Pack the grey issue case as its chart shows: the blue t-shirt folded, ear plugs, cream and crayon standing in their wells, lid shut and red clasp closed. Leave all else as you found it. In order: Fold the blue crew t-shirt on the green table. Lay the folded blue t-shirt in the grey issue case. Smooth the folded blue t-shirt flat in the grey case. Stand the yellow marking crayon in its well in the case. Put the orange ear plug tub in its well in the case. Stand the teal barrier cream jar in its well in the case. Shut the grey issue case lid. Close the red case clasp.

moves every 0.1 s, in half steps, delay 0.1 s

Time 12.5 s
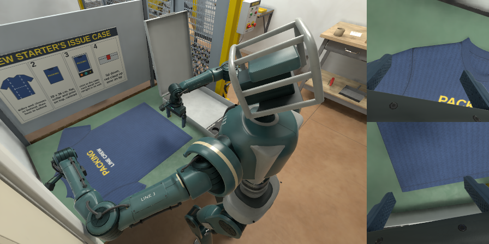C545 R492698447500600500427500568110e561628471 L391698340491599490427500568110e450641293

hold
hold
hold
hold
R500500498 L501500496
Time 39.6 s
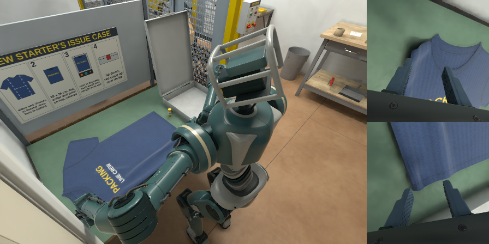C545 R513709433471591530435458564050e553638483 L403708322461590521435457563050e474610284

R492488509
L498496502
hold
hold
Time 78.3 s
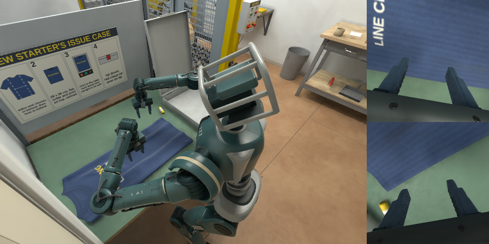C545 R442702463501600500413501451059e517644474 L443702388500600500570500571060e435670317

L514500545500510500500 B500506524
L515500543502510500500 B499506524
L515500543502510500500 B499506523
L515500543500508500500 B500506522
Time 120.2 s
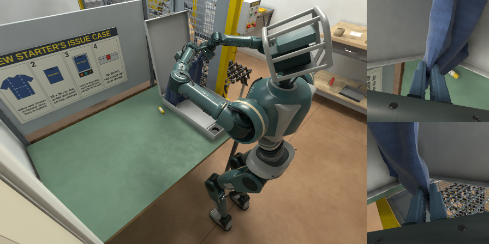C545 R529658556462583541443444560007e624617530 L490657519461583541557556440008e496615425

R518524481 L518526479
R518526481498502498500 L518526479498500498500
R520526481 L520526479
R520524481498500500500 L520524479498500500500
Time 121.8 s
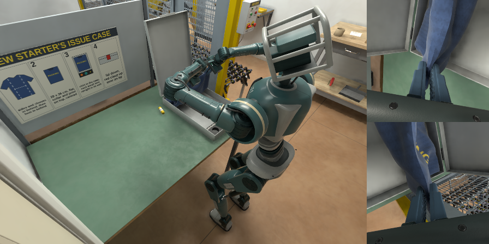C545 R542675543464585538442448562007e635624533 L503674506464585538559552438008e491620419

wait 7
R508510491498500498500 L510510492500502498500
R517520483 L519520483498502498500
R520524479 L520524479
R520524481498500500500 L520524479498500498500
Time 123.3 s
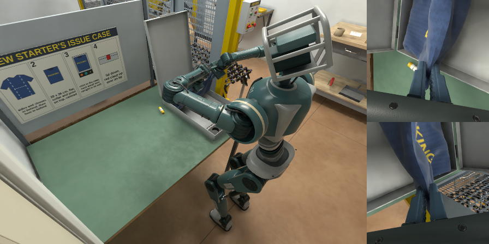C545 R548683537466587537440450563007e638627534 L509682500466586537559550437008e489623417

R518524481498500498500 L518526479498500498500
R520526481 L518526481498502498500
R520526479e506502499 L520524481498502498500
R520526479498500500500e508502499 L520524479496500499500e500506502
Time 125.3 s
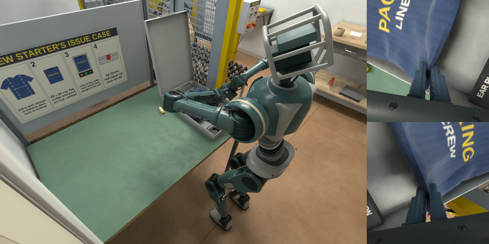C545 R569710513471591531438458566007e646639533 L530709477471590531562543434008e489638417

R522522478498500498500 L520520477496500497500
R522520478498500498500e500506500 L521520475e505510507
R522520478498500498500 L523520476498502498500
R520520479498500498500 L520520479498502498500
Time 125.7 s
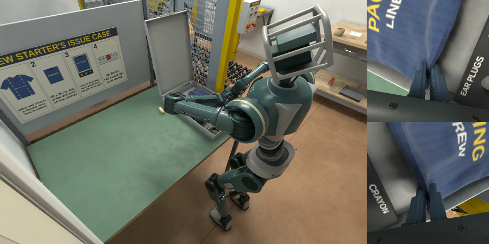C545 R574715508472591530437459566007e647642533 L535714472472591530563541434008e490641418

R517516483 L517516483
R513512486498500500500 L512512488498500500500
L507506493
hold
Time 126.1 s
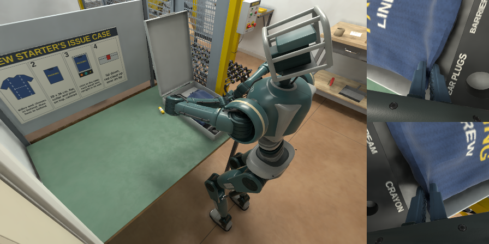C545 R578718504473592529437461567007e648644533 L539717468473592529563539433008e491644419

hold
R500500500
hold
R500500500500500500514 L500500500500500500514
R502502498 L502500498
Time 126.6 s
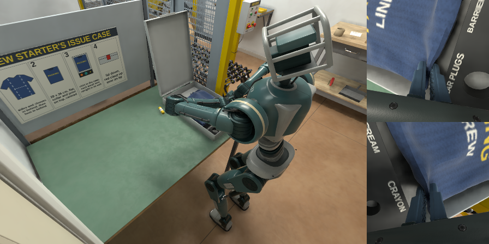C545 R578718504473592529437461567007e648644533 L539718468474592529563539433008e491644419

R505502495500500500523 L503502494500500500521
R505500495 L505500495
R505498495500500498506 L505498495500500500504
R505494495 L505494495
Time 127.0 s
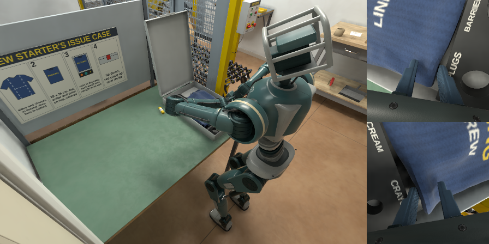C545 R579718503473592529437461567033e648644533 L540718467473592529563539433032e491645420

R505488493 L508488491
R507478493 L508476491
R507470493 L507470493
R505460493 L505462493
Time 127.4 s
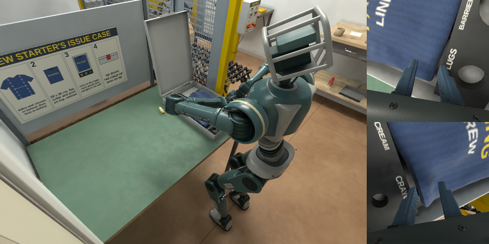C545 R581715502474592529437461567033e649643533 L541714465473592529563539433033e491644420

R503454494 L505454495
R500446500 L500446500
R497440504498500500511e508462501 L495440505500498500511e494458497
R493440507 L490440508e495456495
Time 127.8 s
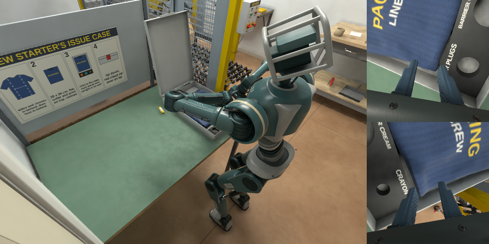C545 R581704501474592529436461567033e650639533 L542703465474592529563539433033e490638419

R490444510500500500521 L490446510498500500520
R488454512 L490456512
R488464512 L490466512500500500500
R492480509 L492480509
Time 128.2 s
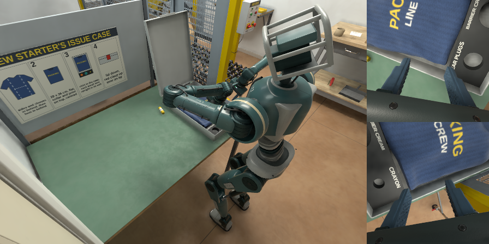C545 R579693503474592528436461567055e651631533 L540692467474592528563539433055e489630418

hold
hold
hold
B504501501
B515502505
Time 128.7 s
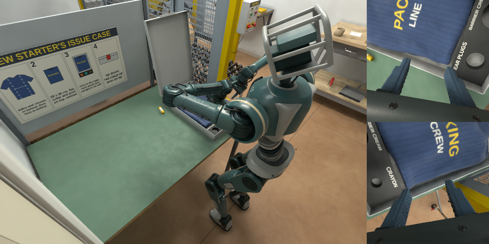C545 R578691504474592528436461567055e651630533 L539690468474592529563539433055e489629417

B526502509
B527502509
B517501505
hold
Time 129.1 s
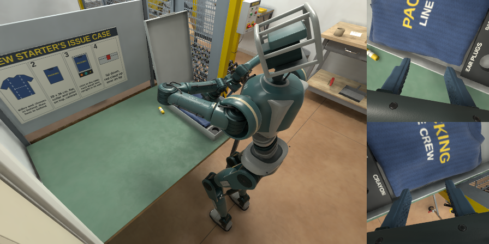C545 R569691510473592528435462566055e642630540 L531690473473592528565539434055e482629421

hold
hold
hold
hold
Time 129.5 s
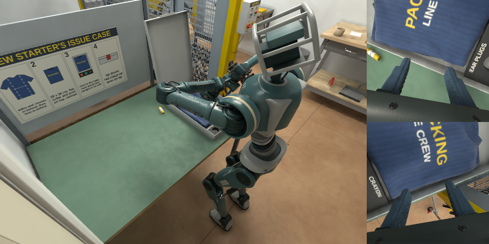C545 R569691510473592528435461565055e641630541 L531690473473592528565539434055e481629422

hold
R492502509500500500460 L492502511500500500460
R482502519498500500460 L482504521498500500460
R477504526498500498460 L477504526498500498460
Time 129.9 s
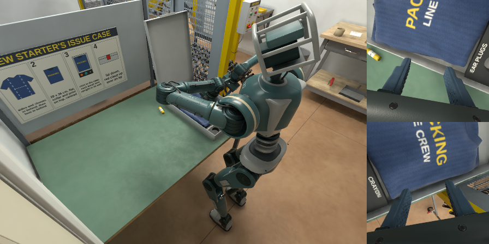C545 R568691511473592528435461565052e641630541 L530690474473592528564539434049e481629421

R475504528498500498463 L476502530498500498466
R472502532 L474504534
R471504535498500500500 L471506537498502498500
R469504537496502497500 L469506539
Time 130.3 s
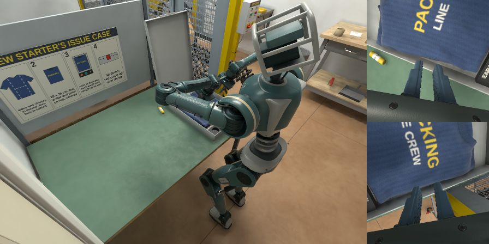C545 R562692518474593527434463566016e639630541 L524691481474593526565537434013e481629421

R467504539 L466504541498500498500
R464506540498500498500 L466506543498500498500
R462506542498500498500 L465506547498500498500
R462504544496500499500e478492500 L463506546498500498500
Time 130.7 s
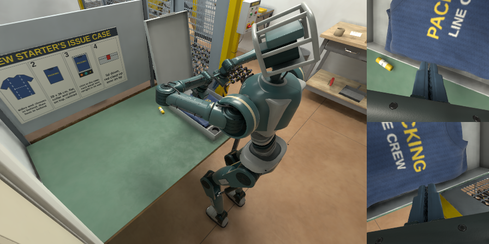C545 R555693527476594525434466567003e635630542 L517692490476594525565535433002e481631421

R462504544496500499500e478496500 L461506546498500498500
R462504544498500498500e470500499 L463506546498502498500
R462506544498502498500 L463506546498502498500e511502520
R464504544498502498500 L461504546498500498500
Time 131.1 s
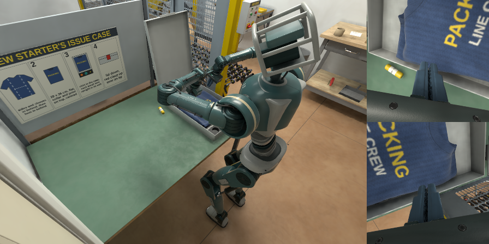C545 R546695536478595523434468568003e629630541 L509694500478595523566532432002e482632424

R464506542498500500500 L463504546498500500500
R464506540496500499500 L466506545498500500500
R467504539 L466504543498500498500
R467504535498500498500 L469504539498500498500
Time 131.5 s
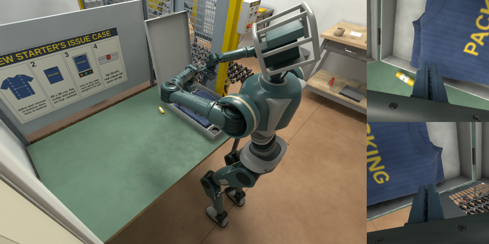C545 R538696546480596521434471569003e622630541 L500695510480596521566529431002e486633429

R469504535498500498500 L471504537
R472504533 L473506536498500500500
R474504530498502500500 L474504532498502498500
R477504524 L477502526
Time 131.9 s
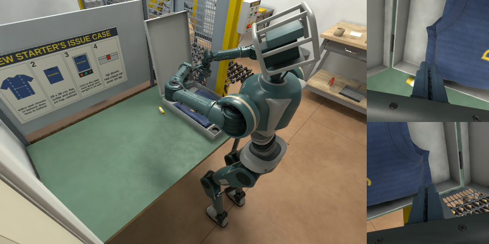C545 R531697554481596520434473570003e615632539 L494696519481596519566527430002e490635435

R482502521500500498500 L480502523500500500500
R490502512
L497500504
hold
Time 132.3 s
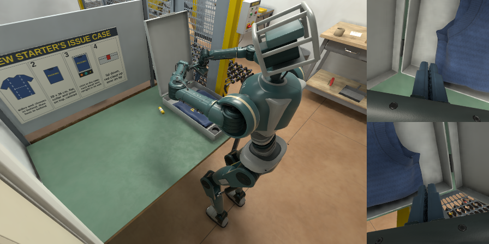C545 R527697559483597519434474570003e610633538 L490697523482597519566526430002e494636439

R500498500 L500500500
hold
hold
R500504500e502506500 L500504500e500498500
R500518500e502520500 L500518500e500512502
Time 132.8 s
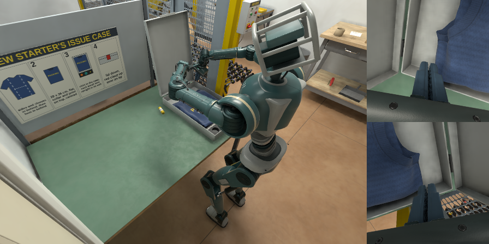C545 R527697559482597519434474570003e610633538 L490697523482597519566526430002e494636439

R500534500e500534500 L500534500e500532500
R500544500e500540500 L500544500e500542500
R500550500e500544500 L498548500e500542502
R500548500e500546500 L500548500e502544502
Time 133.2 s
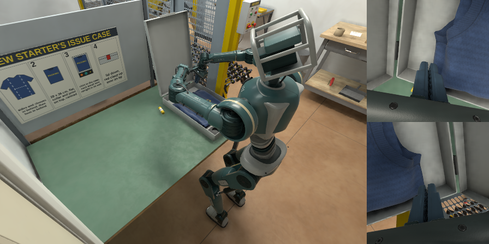C545 R527704559482597519434474570003e610639538 L490703523482597519566526430002e494642439

R500536500e500536500 L500536502e500536502
R500524500e502530500 L500524500e498530502
Le498522500
hold
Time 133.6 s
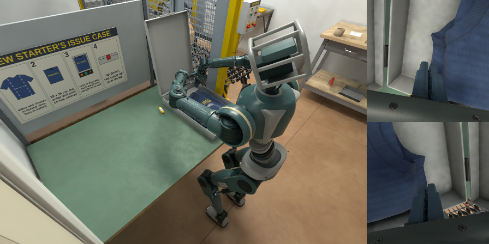C545 R527713559482597519434474570003e610648538 L490712523482597519566526430002e494650439

L500500500
hold
R500504500
R500504500
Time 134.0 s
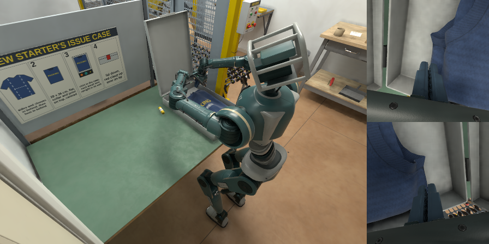C545 R527712559482597519434474570003e610649538 L490712523482597519566526430002e493651439

R502510498 L500508498
R505520497 L503518494
R505526497 L503526492
R505528497 L503528492
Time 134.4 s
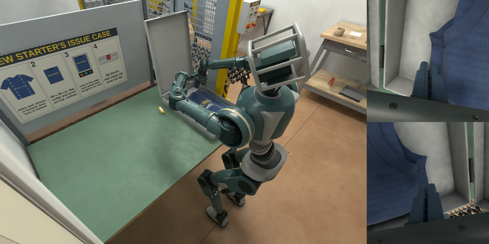C545 R528715558482597519434474570003e610650538 L490714523482597519566526430002e493652439

R507528497498500500500 L503526492
R507524497 L503520494
R502512498 L502512498
hold
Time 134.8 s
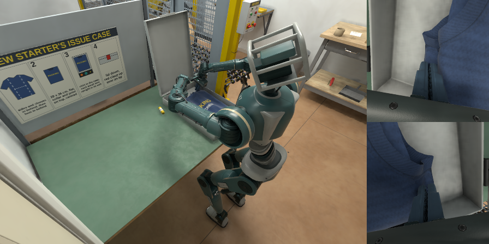C545 R529721558482597518434475570003e611652538 L491719521482597519566526430002e493655438

hold
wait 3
R500502500 L500502500
R500504502
R500506502 L500504500
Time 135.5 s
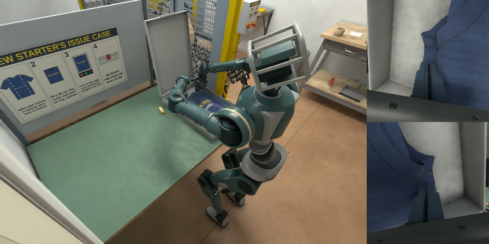C545 R529721558482597518434475570003e611653538 L491720521482597519566526430002e493655438

R500506500
R498506500 L498502500
R498504502 L498502500
R500504502
